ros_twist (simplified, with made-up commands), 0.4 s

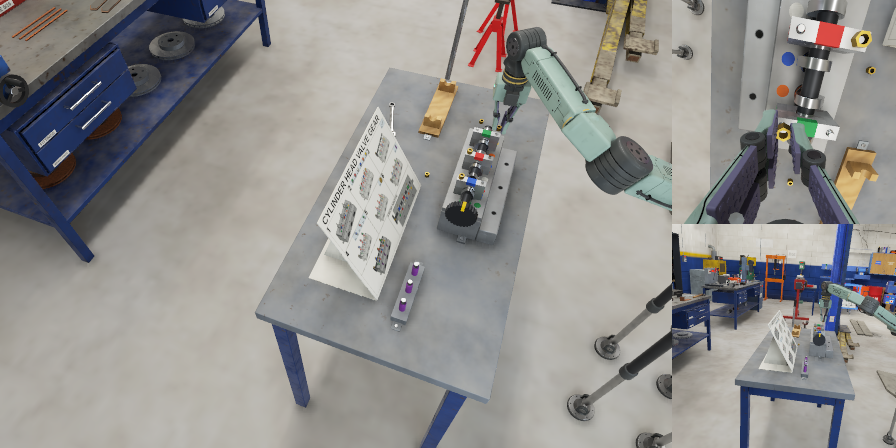R 766 40 201, 0 1 -100, 91 41 0, 11. Base. Camera 499 1117 1107, 38 -47 -80, -80 -60 -3

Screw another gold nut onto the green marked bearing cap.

twist: {linear: {x: 0.003, y: -0.013, z: -0.010}, angular: {x: 0.00, y: 0.01, z: 0.09}}
gripper: {position: 0.007}
cmd_vel: {linear: {x: 0.000, y: 0.000}, angular: {z: 0.000}}
